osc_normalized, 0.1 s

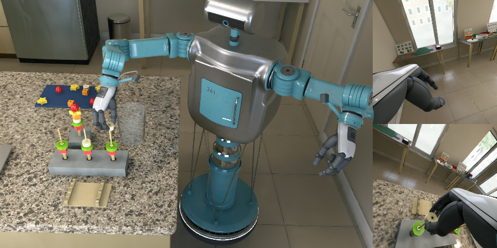R 616 -165 208, -1 14 -99, 100 9 0, 22, tips 15 25 124, 21 62 126, 4 62 125. L 456 509 291, 34 -37 -87, -73 -68 0, 14, tips 15 -27 124, 15 -67 125, 7 -44 74. Base. Camera 1266 604 991, -65 -44 -62, -59 81 4

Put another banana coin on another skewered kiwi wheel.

[0.000, 0.001, -0.016, 0.000, 0.000, 0.000, 0.86, 0.000, 0.000, 0.000, 0.000, 0.000, 0.000, 0.000, 0.000, 0.000, 0.000, 0.000, 0.000, 0.000, 0.000, 0.000, 0.70, 0.000, 0.000, 0.000, 0.000, 0.000, 0.000, 0.000, 0.000, 0.000, 0.000, 0.000, 0.000]
